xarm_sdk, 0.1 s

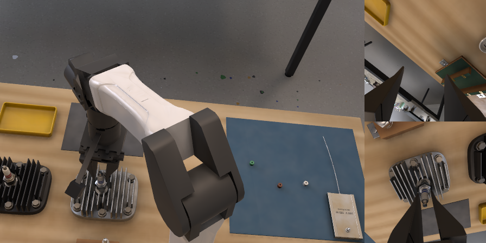R 250 -111 75, 1 1 -100, 4 100 1, 21. L 328 316 120, 49 -17 -85, -36 85 -38, 75. Camera -124 -212 832, 57 -5 -82, 9 -99 12
right.set_servo_cartesian([250.5, -111.3, 74.8, 179.4, 0.4, 177.9])
right.set_gripper_position(240)
left.set_servo_cartesian([328.0, 316.4, 120.0, -155.9, 21.0, -147.8])
left.set_gripper_position(850)

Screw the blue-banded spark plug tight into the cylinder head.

right.set_servo_cartesian([250.1, -111.9, 74.4, 179.6, 0.6, 203.6])
right.set_gripper_position(237)
left.set_servo_cartesian([328.0, 316.6, 119.9, -155.9, 20.9, -147.8])
